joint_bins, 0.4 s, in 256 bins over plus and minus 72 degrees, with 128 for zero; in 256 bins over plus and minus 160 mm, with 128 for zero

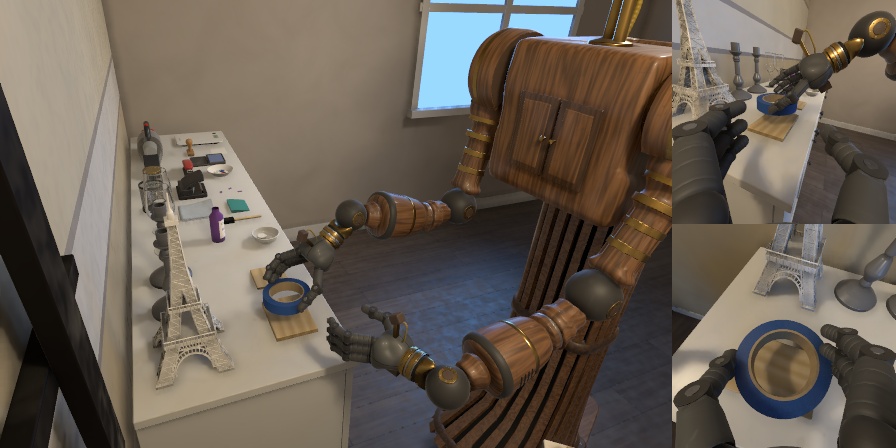R joints 8 -1 94 7 -52 68, 670 -200 84, 77 12 -63, 27 -95 15, 93, tips 0 -61 144, 23 49 147, 0 49 146, -23 58 145. L joints 16 -4 61 -89 72 167, 596 -22 102, 29 -96 0, -96 -29 0, 84, tips 0 52 145, 23 -50 147, 0 -50 147, -23 -50 147. Torso joints 847. Camera 970 587 707, -42 -78 -47, -89 46 3

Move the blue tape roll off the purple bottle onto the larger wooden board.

128 127 126 127 130 127 179 128 128 128 128 128 128 128 128 128 128 128 128 128 128 128 128 128 128 171 128 128 128 128 128 128 128 128 128 128 128 128 128
